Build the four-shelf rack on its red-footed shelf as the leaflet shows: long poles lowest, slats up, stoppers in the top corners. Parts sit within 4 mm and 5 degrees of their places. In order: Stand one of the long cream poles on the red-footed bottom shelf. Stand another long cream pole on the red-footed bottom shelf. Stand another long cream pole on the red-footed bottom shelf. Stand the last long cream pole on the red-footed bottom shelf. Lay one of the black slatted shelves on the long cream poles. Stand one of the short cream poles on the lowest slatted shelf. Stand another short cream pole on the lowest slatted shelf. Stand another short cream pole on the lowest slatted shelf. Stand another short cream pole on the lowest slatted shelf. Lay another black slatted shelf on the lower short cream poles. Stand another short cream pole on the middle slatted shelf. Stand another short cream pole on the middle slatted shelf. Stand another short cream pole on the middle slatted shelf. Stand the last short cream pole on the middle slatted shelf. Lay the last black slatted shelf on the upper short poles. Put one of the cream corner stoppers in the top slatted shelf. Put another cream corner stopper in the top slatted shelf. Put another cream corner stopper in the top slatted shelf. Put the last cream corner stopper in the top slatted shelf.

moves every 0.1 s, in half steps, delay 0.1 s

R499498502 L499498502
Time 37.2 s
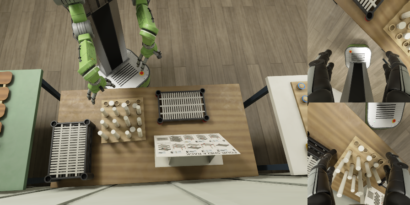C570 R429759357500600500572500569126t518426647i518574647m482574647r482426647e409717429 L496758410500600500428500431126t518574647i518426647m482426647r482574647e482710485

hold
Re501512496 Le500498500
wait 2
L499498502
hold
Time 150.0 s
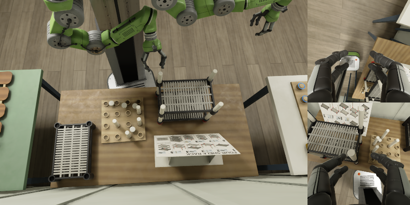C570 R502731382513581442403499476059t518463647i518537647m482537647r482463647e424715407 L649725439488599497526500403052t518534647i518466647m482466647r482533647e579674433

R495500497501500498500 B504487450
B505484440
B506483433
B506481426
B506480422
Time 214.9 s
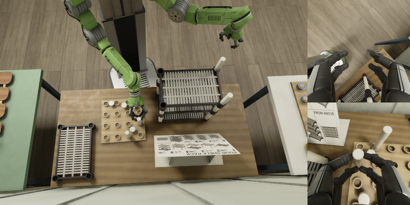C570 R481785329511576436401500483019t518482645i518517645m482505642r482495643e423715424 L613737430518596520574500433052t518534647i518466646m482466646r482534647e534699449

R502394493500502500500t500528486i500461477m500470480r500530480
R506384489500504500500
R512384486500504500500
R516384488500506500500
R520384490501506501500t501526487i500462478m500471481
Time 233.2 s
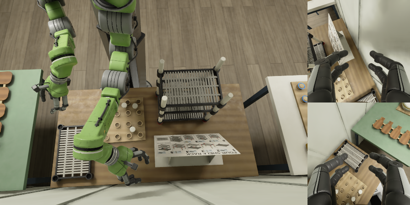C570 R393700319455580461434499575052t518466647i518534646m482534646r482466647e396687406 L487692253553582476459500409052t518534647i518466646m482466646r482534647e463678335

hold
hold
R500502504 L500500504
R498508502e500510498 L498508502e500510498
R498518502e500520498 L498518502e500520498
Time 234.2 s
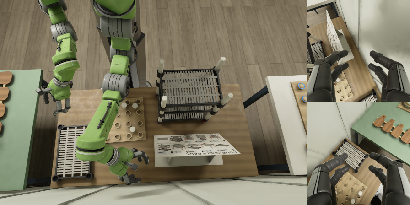C570 R393710319455580461434500575052t518466647i518534646m482534646r482466647e396698406 L488702253553582476459500409052t518534647i518466646m482466646r482534647e463689335

R498550502e500550498 L498548504e500550500
R498546502e500548498 L498546504e500548498
R498544502e500546498 L498544502e500546498
R500544504e500544498 L500542502e500544498
R500544504e500546498 L500542504e500544498
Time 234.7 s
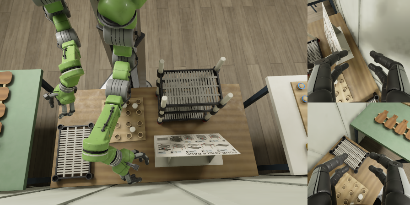C570 R393722319455580461434499575052t518466647i518534646m482534646r482466647e396708407 L487714253553582476459500409052t518534647i518466646m482466646r482534647e463700335

R500546504e500546498 L500544504e500546498
R498544502e500546498 L498544504e500546498
R498542502e500544498 L498542502e500544498
R500544504e500544498 L498542502e500544498
R500542504e500544498 L500540502e500542498
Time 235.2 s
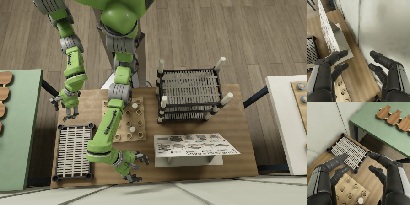C570 R393735319455580461434499575052t518466647i518534646m482534646r482466647e396722407 L487727253553582476459500409052t518534647i518466646m482466646r482534647e463714335

R500542504e500544498 L500540504e500544498
R498542502e500544498 L500542504e500546498
R498544502e500544498 L498544504e500546498
R498544502e500544498 L498542502e500544498
R500542504e500544498 L498540502e500542498
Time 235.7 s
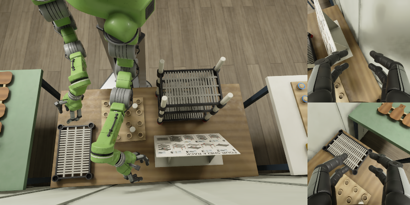C570 R393746319455580461434499575052t518466647i518534646m482534646r482466647e396734407 L487738253553582476459500409052t518534647i518466646m482466646r482534647e463725335

R500540504e500542498 L500538504e500542498
R500540502e500542498 L500540504e500542500
R500542502e500542498 L500540504e500542500
R500540502e500542498 L500538502e500540498
R498540504e500542500 L498540502e500542498
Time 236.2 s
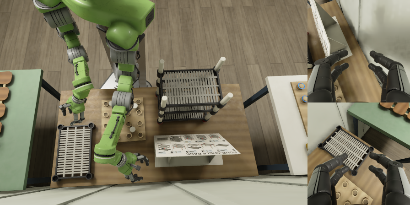C570 R393756319455580461434499575052t518466647i518534646m482534646r482466647e396743406 L488748253553582476459500409052t518534647i518466646m482466646r482534647e463734335

R498540504e500542500 L498540502e500542498
R498536502e500538498 L498534504e500538498
R500528502e502532496 L500526504e500532498
R500518502e502526494 L500518502e500526496
R500510504 L500508502
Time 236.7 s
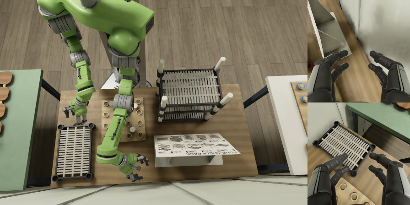C570 R393766319455580461434499575052t518466647i518534646m482534646r482466647e396753406 L487758253553582476459500409052t518534647i518466646m482466646r482534647e463744335

hold
Re500500498 Le500500498
hold
hold
R498498502 L498500502
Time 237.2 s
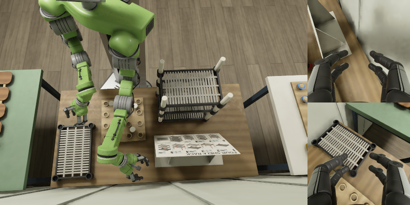C570 R393767320455580461434499575052t518466647i518534646m482534646r482466647e396755406 L487759253553582476459500409052t518534647i518466646m482466646r482534647e463746335

R492500502 L490502501
R482502501498500500500 L480504501
R454514498496500502500 L466510500
R426526496494500506500 L456516498500502500500
R408534493492500508500 L448522497500504500500
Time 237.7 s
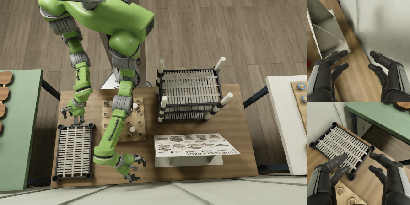C570 R384770319453578459434500575052t518466647i518534646m482534646r482466647e393759408 L481762253553582476459500409052t518534647i518466646m482466646r482534647e460747334

R410536493492502506500 L442526497500506500500
R436526495498512500500 L438528495498506498500
R466514500504524496500 L436530493498508498500
R486504501506532492500 L436530493498510500500
R492502500507534490500 L436530495500512500500
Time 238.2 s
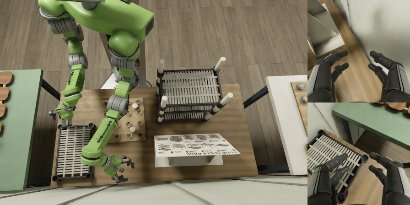C570 R370776317448579467446500584052t518466647i518534646m482534646r482466647e390761406 L465769251552581472453500412052t518534647i518466646m482466646r482534647e454750335

R492502500507536488500 L436530495500512498500
R490502503505536488500 L436530495498512500500
R490502503505536488500 L436528493498512500500
R492500502503536486500 L436528493498512500500
R492500502503536486500 L434530493498512500500
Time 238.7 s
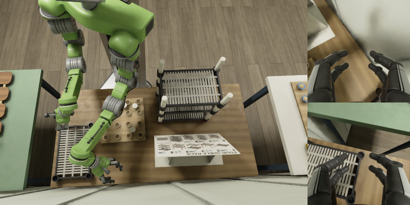C570 R368777318450586488476500597052t518466647i518534646m482534646r482466647e390753396 L448777248550580467444500417052t518534647i518466646m482466646r482534647e448753335

R492502504501534486500 L434528495498512500500
R492502504501534486500 L434526495500512500500
R492504504501536486500 L436526493500510500500
R492502504499536486500 L436526493498510500500
R492502504497534486500 L434528493498510500500
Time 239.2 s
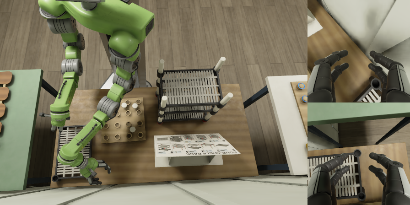C570 R366778319460592503508500600052t518466647i518534646m482534646r482466647e387747390 L431785246547580462437501423052t518534647i518466646m482466646r482534647e440754334

R492502506497534486500 L436526493498508500500
R492502506497534484500 L438524493500506502500
R494502506495536484500 L444522495500504502500
R494504506495536486500e484466499 L452520494e484496493
R494504508495534488500 L462518496498502500500e480494491
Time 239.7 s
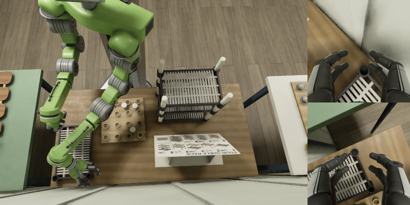C570 R365780320475596511539500592052t518466647i518534646m482534646r482466647e383740388 L416792244545580460433501425052t518534647i518466646m482466646r482534647e432752331

R494502506493534488500 L474514497e484492493
R494504506493534488500e484496501 L486508501e492498496
R492506506493530488500 L496502502500502502500e498502496
R486510505494522490500 Le500500498
R480520503494516492500e484516501
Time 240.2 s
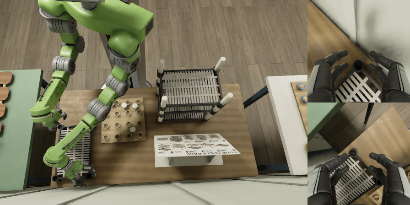C570 R364781321486599511561500579052t518466647i518534646m482534646r482466647e381739388 L412794243545580460433500426052t518534647i518466646m482466646r482534647e430752330

R464540500494508492500e480518505
R452560496494502492500
R462564498494500494500
R480552499
R494530502
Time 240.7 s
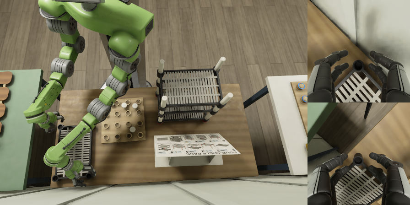C570 R355795320493600507565499576052t518466647i518534646m482534646r482466647e375748390 L412794243544580459433500426052t518534647i518466646m482466646r482534647e431752330

hold
R500500502498500500500
hold
hold
hold
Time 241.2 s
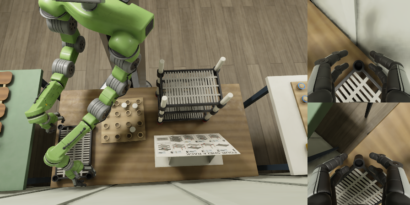C570 R354796320493600506565500576052t518466647i518534646m482534646r482466647e375749390 L412794243544580459433500426052t518534647i518466646m482466646r482534647e431752330

hold
R502520502500498500500 L500520502
R502540502t500502500i500498500m500498500r500502500 L500540502t500498500i500502500m500502500r500498500
R502550502t500505499i500494499m500494499r500506499 L500550502t500495499i500506499m500506499r500494499
R500542500t500502500i500498500m500498500r500502500 L500542502t500498500i500502500m500502500r500498500
R500528502t500505499i500494499m500494499r500507499 L502528502t500495499i500507499m500507499r500493499
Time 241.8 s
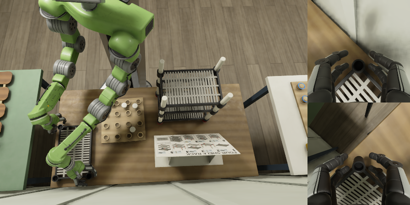C570 R355803320493600506565500576048t518468647i518532646m482532646r482468647e376753391 L412801243545580460433500426049t518532647i518468646m482468646r482532646e431754330

R500512502t500502500i500499501m500499501r500502500 L502512502t500498501i500501501m500501501r500498501
R502504504t500505500i500493501m500493501r500505500 Lt500493500i500507500m500507500r500493500
Rt500504501i500497501m500497501r500504501 L500500504500498500500t500496501i500504501m500504501r500496501
R500500502500498500500t500504500i500495500m500495500 Lt500495500i500505500m500505500r500495500
Rt500505500i500495500m500495500r500499500 Lt500496500i500505500m500501500r500501500
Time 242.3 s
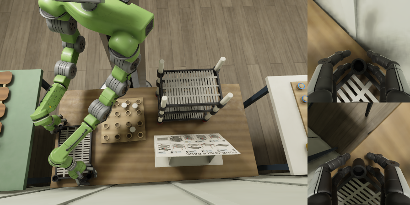C570 R355807320493600506565500576036t518474647i518526647m482526647r482473646e376756391 L412805243545580460433500426035t518525647i518474646m482474646r482526647e431755330

Rt500504499i500494499m500494499r500506499 Lt500493498i500510497m500511497r500489497
Rt500512496i500482494m500481494r500519494 Lt500485494i500521491m500523491r500477491
Rt500519492i500471487m500469486r500532487 Lt500480491i500528487m500532486r500467486
R500496502t500517492i500474487m500469486r500532486 Lt500488494i500517492m500527489r500473489
R500492502t500492504i500512505m500498500r500504500e500490498 L500492502t500511505i500485507m500503501r500497501e498488498
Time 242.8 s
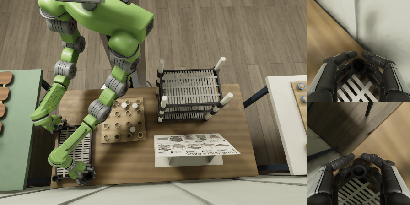C570 R355807320493600506564500577000t518491641i518504639m482523646r482476646e376756391 L412805243545580460433500426000t518508641i518497639m482477646r482523646e430755330

R500482502e500482498 L500482502r500497501e498480498
R502472502m500497500r500505500e500472498 L502470502m500504501r500496501e500470498
R502464502r500507499e500466498 L502462502m500506499r500494499e500464498
R500454502t500499500m500494499r500508499e498456496 L502454502m500507499e498454498
R500448502e498452496 L500448502m500508498r500493498e498450498
